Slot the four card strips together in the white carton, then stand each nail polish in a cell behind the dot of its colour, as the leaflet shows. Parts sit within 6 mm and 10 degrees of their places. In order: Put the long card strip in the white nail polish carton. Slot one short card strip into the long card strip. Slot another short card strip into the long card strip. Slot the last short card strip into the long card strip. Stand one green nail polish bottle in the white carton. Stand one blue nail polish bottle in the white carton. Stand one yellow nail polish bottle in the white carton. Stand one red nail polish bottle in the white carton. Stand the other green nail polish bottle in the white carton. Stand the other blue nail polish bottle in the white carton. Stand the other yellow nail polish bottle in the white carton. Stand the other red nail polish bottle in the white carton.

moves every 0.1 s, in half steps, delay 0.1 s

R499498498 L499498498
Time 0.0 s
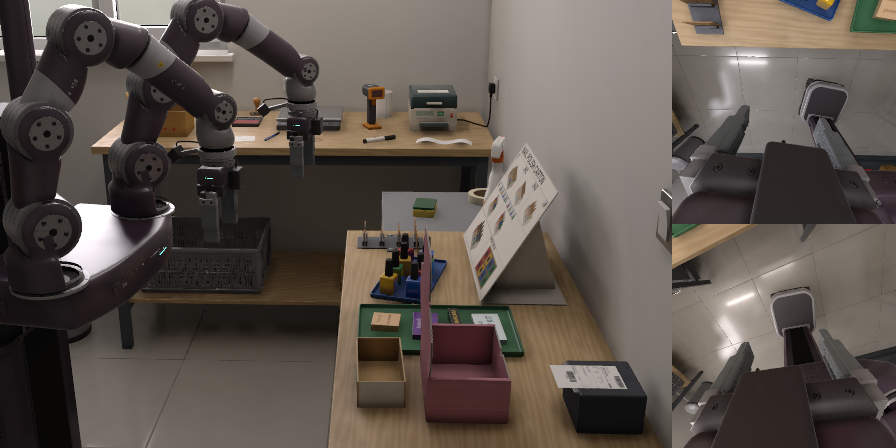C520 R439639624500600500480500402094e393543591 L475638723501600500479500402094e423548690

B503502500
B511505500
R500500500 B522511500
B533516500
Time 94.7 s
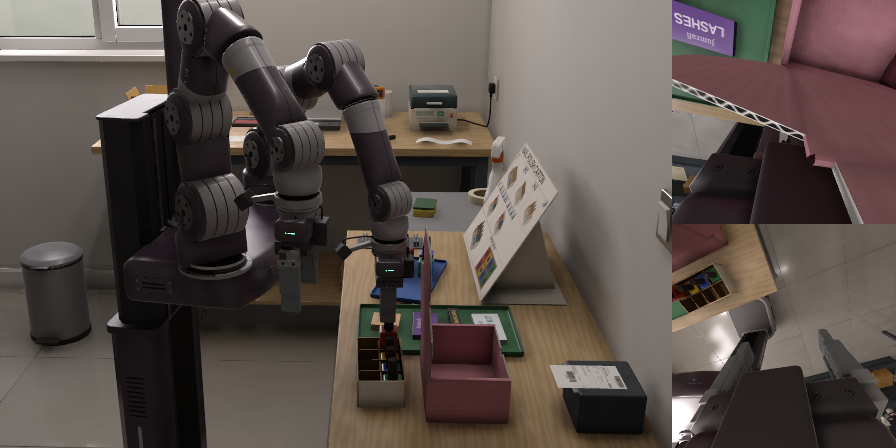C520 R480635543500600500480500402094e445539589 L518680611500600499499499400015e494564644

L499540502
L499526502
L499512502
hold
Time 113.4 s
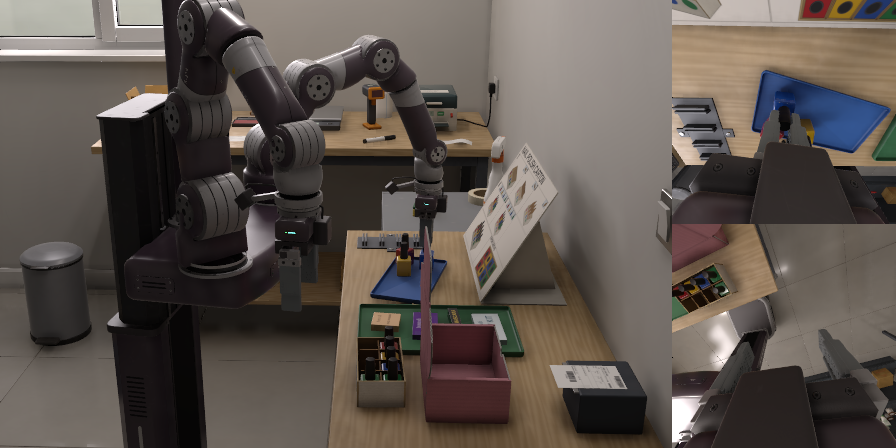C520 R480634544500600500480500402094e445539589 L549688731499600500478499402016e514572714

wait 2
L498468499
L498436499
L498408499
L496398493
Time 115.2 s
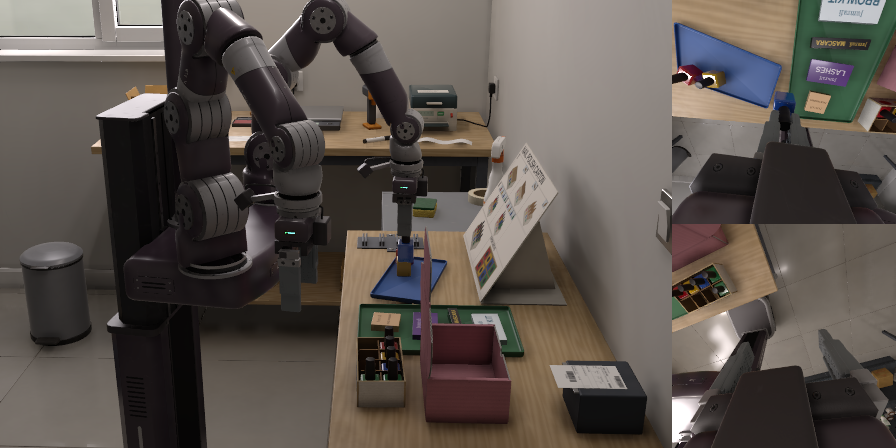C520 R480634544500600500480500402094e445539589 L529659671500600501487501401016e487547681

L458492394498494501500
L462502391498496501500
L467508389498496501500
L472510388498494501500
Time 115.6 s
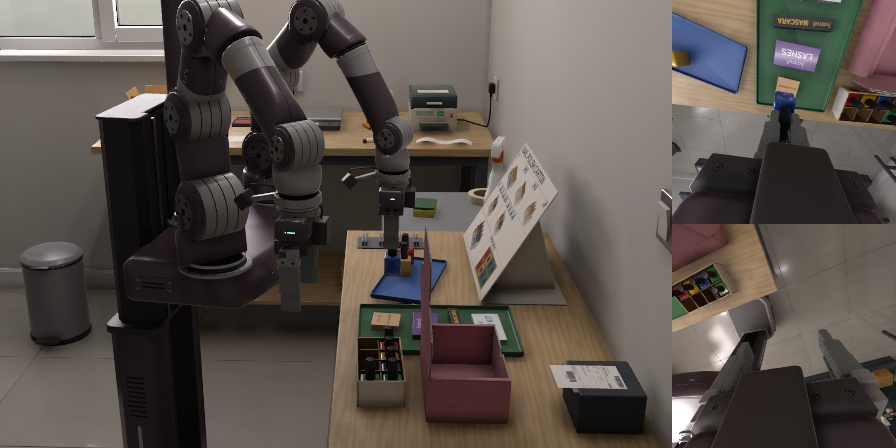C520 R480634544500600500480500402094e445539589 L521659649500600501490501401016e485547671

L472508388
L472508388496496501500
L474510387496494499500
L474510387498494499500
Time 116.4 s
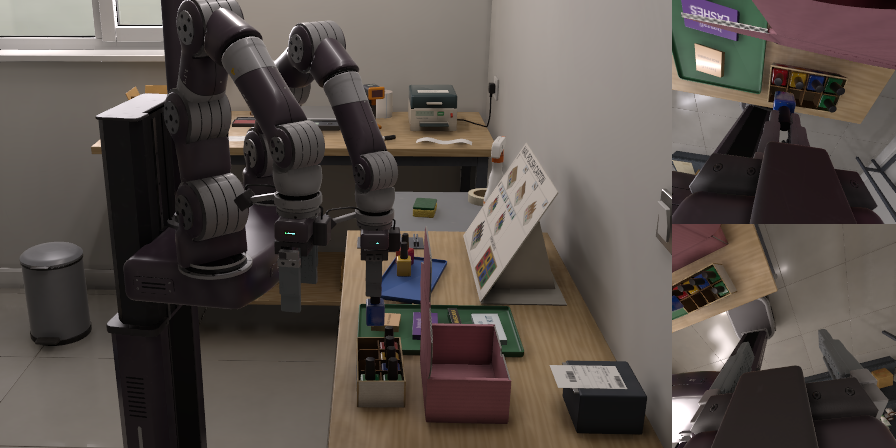C520 R480635543500600500480500402094e445539589 L510663602500600501497501400016e485558645

L484510433
L489512453498498499500
L495520476
L496530491
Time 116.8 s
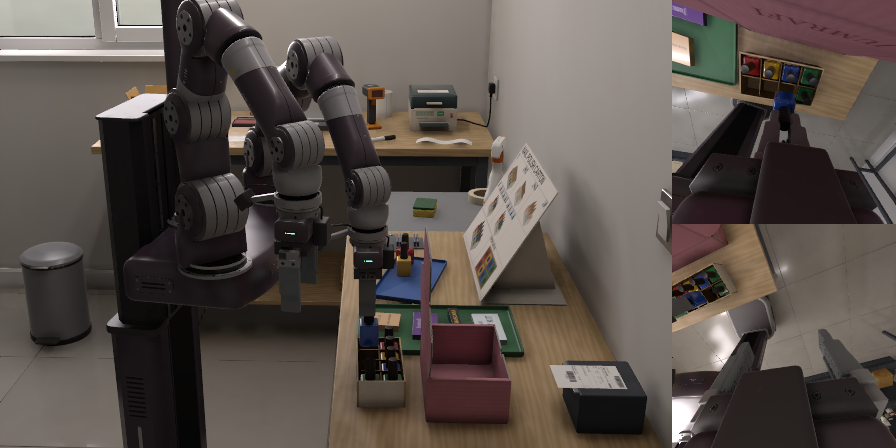C520 R480635543500600500480500402094e445539589 L508667591500600501499501400016e485563638

L498530499
L499524502
L499514502
L499506502
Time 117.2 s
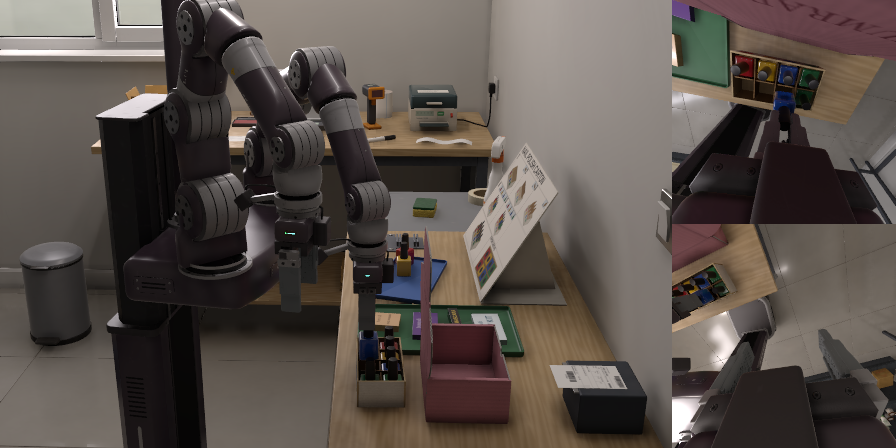C520 R480635543500600500480500402094e445539589 L508672590500600500499500400016e485566636

hold
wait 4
L498500506
hold
hold
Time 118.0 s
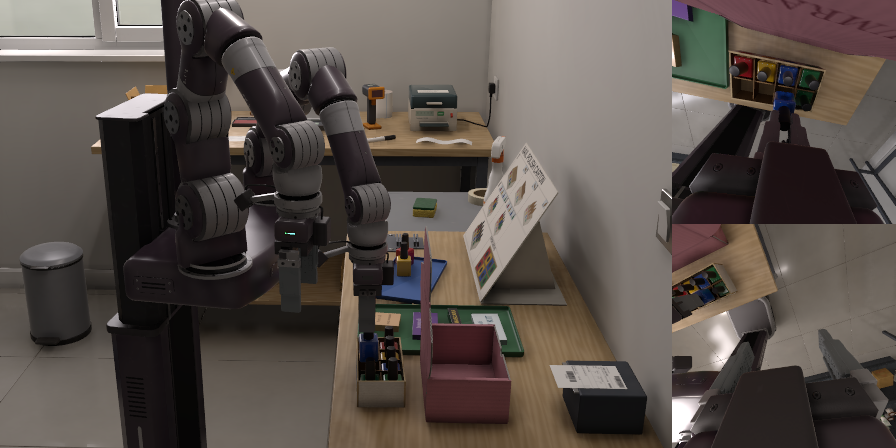C520 R480635543500600500480500402094e445539589 L507673591500600500499500400016e486566635

hold
L499506502
L500518500
L500530500498502499500
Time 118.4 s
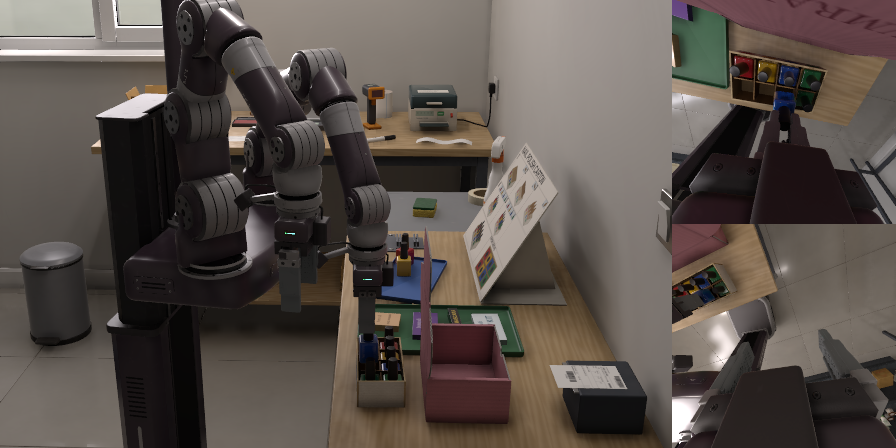C520 R480635543500600500480500402094e445539589 L508674591500600500499500400016e486567635

L499538502
L499544502496502501500
L498546501494504500500
L498536501
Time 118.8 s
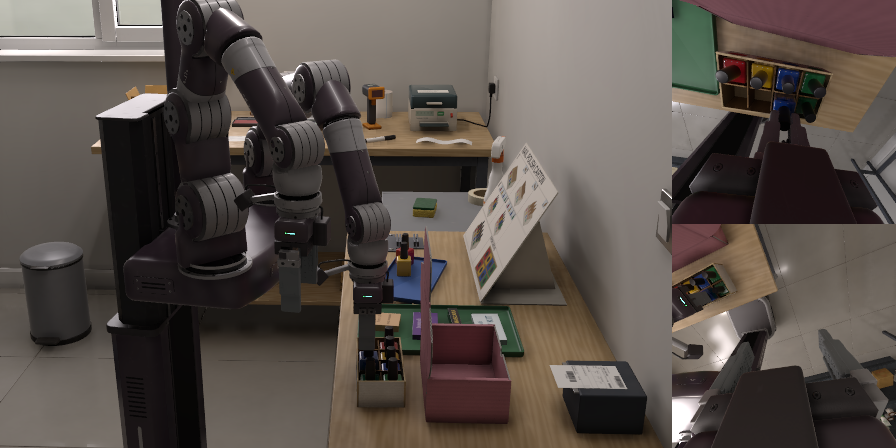C520 R480635543500600500480500402094e445539589 L508683590500600498497498400016e487572632

L499524502
L499512502
hold
hold
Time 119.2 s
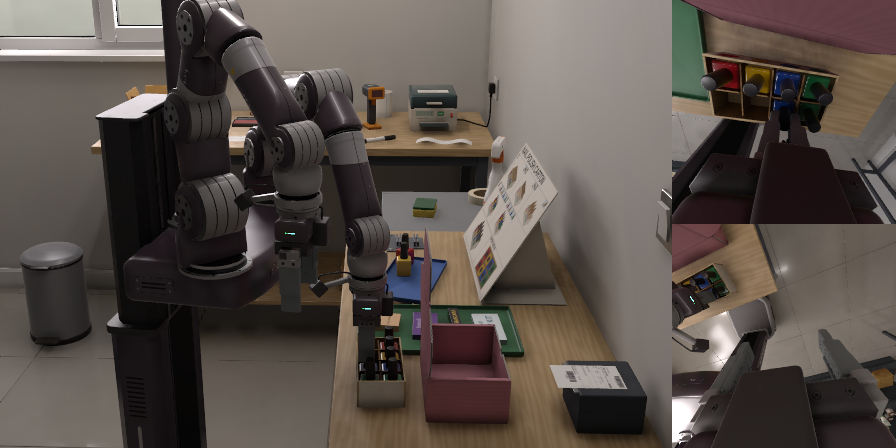C520 R480635543500600500480500402094e445539589 L508688590500600497496497400016e488575631

L499498502500500500514
hold
hold
hold
L499494502
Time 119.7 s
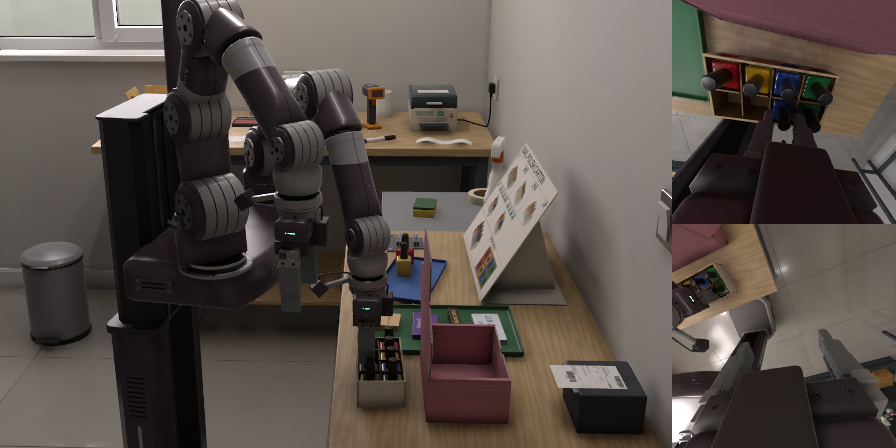C520 R480635543500600500480500402094e445539589 L508688590500600497496497400030e489575631

L499472502
L500448508
L505444539
L512452574
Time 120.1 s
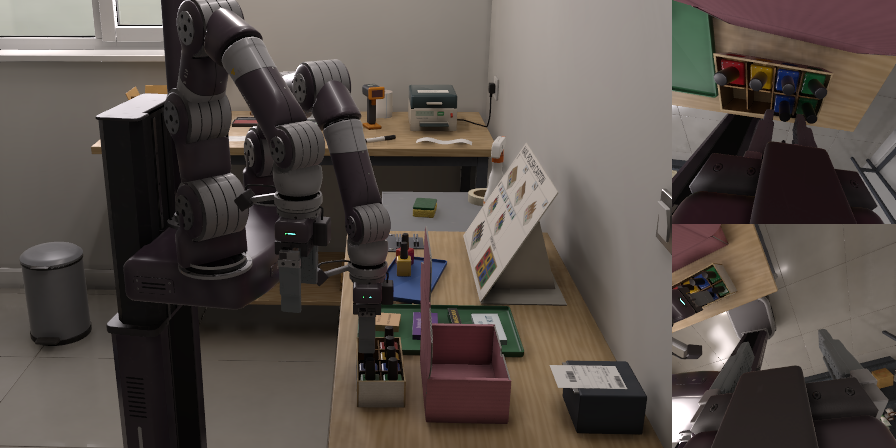C520 R480635543500600500480500402094e445539589 L508681591500600497496497400030e488572633

L517472599
L519490609
L520498612
L518500611
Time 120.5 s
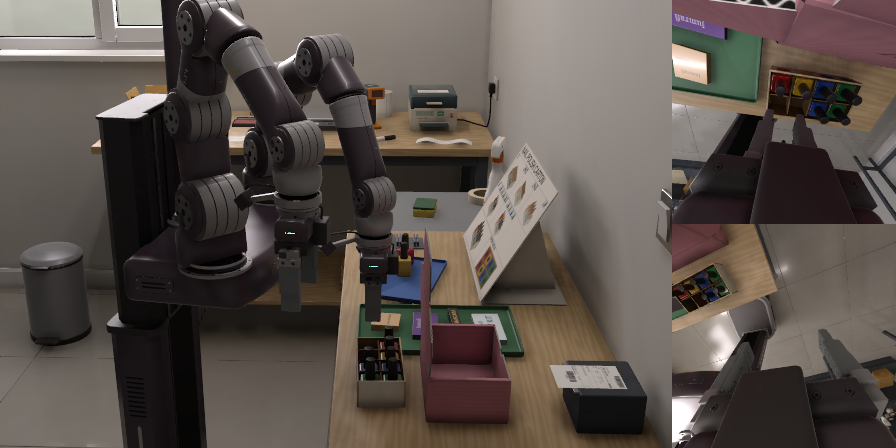C520 R480635544500600500480500402094e445539589 L512676612500600496496496400030e489562645

L518500611
L518500611504500501500
L520500612
L520500612
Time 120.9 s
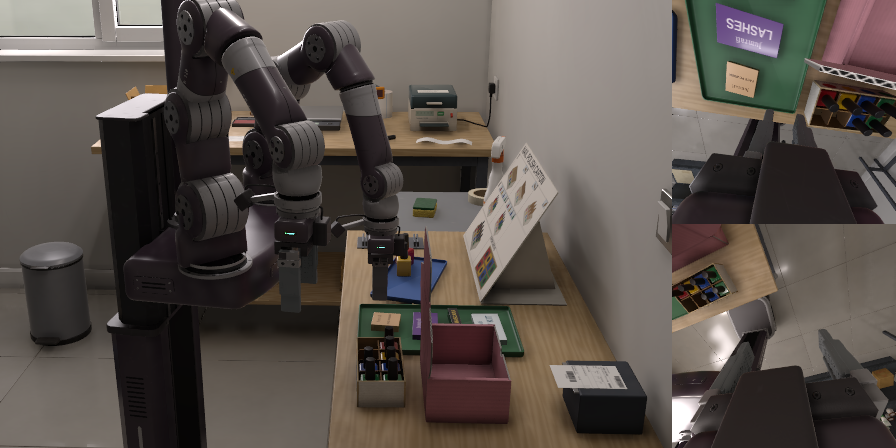C520 R480635543500600500480500402094e445539589 L516676635499600497496497400030e492557657

L520500612
L518500611504498499500
L519500609
L521500610
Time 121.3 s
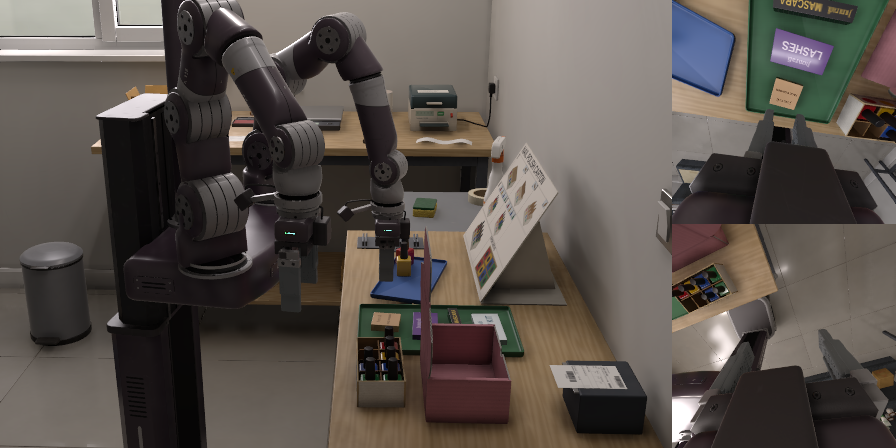C520 R480635544500600500480500402094e445539589 L521676660500600498497498400030e496555673

L520500612
L520500612
L520500612
L521500610
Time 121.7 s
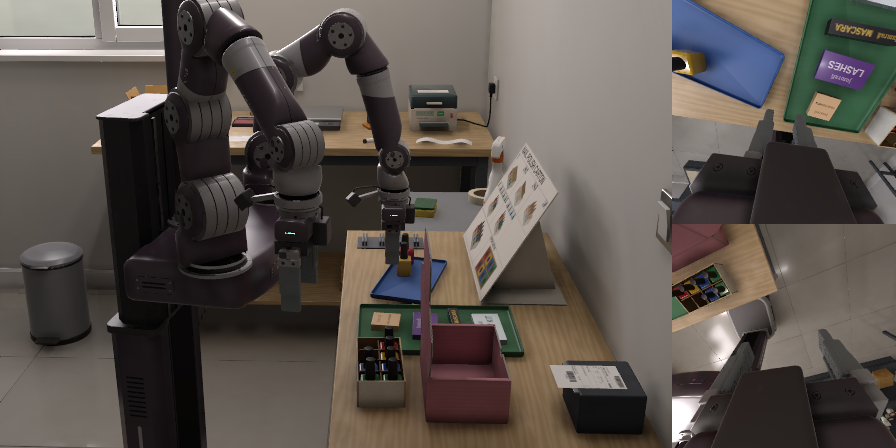C520 R480634544500600500480500402094e445539589 L525676681500600498497498400030e498554683

L521500610
L521500610
L520500606
L518500599
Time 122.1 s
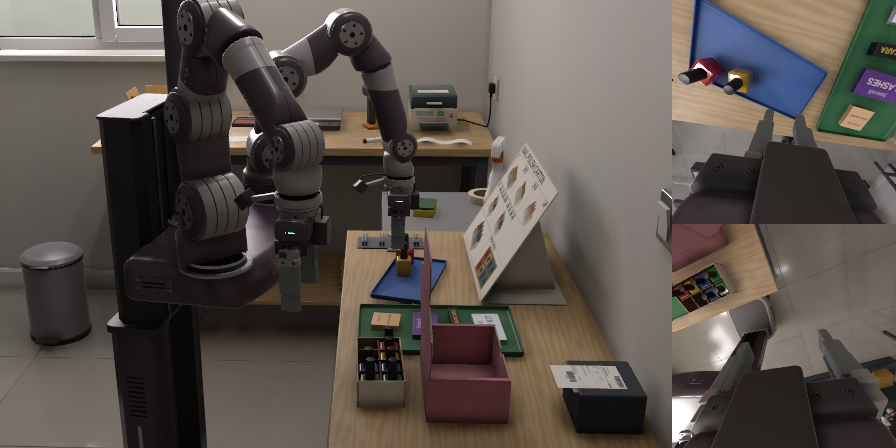C520 R480634544500600500480500402094e445539589 L530676703500600498497498400030e500556696

L516504584
L511508563504500501500
L507510541
L505510524
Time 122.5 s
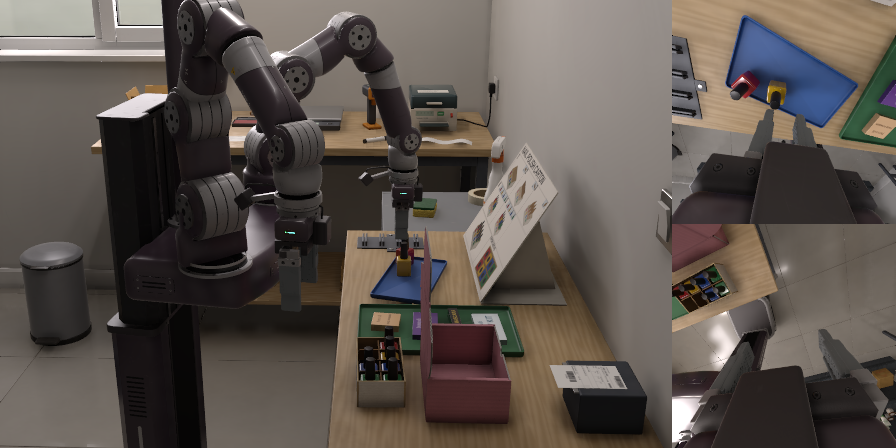C520 R480634544500600500480500402094e445539589 L533677719499600499497499400030e502559706

L503508511
L499506504
hold
hold
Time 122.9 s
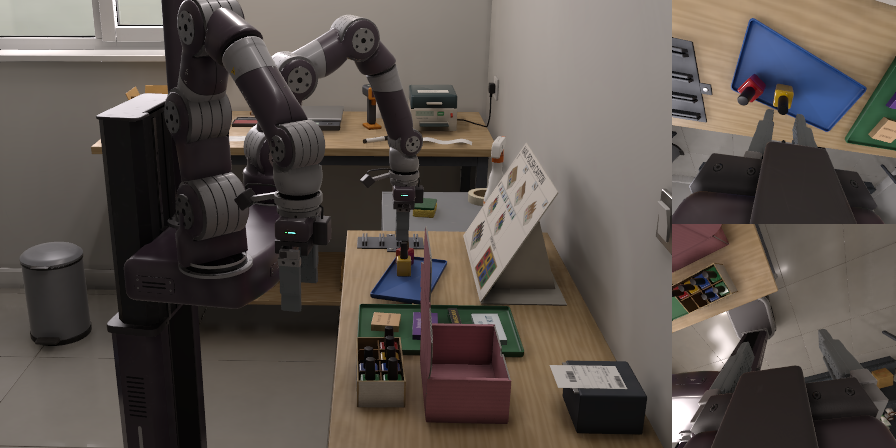C520 R480634544500600500480500402094e445539589 L533679722499600500497500400030e503560708

hold
hold
hold
L499500498
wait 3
L502522501501498498500
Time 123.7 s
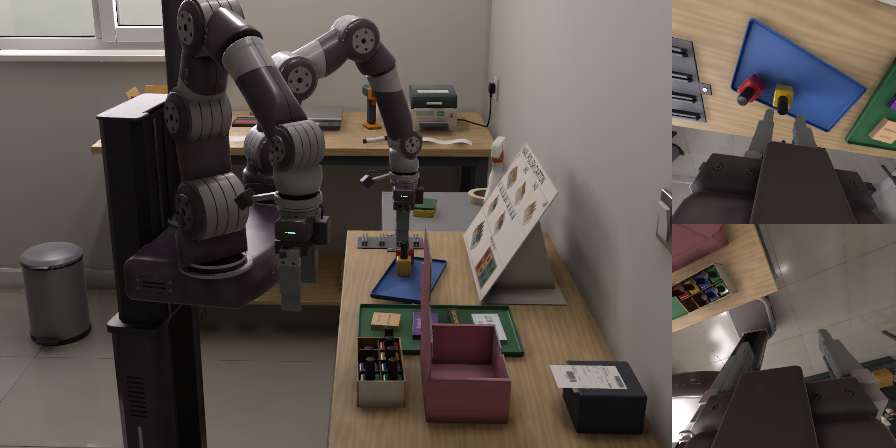C520 R480634544500600500480500402094e445539589 L533679721499600500497500400030e503560708

L503542503
L503540503
L501524502
L500510500
